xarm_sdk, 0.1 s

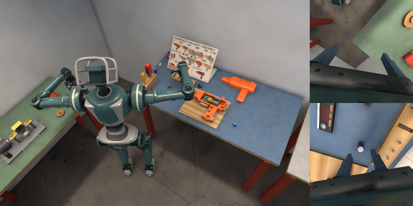R 391 -501 83, -1 0 -100, 100 7 -1, 47. L 300 387 154, 1 0 -100, 1 100 0, 110. Base. Camera -830 -514 1471, 59 14 -80, 7 -99 -12
right.set_servo_cartesian([390.8, -501.1, 82.7, -179.6, 0.0, 93.8])
right.set_gripper_position(362)
left.set_servo_cartesian([299.6, 386.6, 153.9, -180.0, 0.5, 179.5])
left.set_gripper_position(850)
base.move(0.0, 0.0, 0.0)

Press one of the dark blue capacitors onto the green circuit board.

right.set_servo_cartesian([391.8, -500.6, 73.4, -180.1, 0.1, 95.3])
left.set_servo_cartesian([299.3, 386.4, 154.1, -179.9, 0.5, 179.5])
